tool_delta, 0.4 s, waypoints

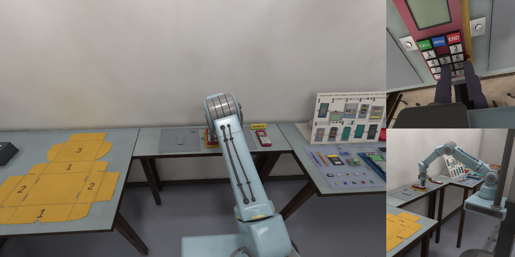R 118 688 666, 4 100 1, 100 -4 4, 18. Camera 1536, 0 68 73, 100 0 0

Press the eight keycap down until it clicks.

R500500518499499500500
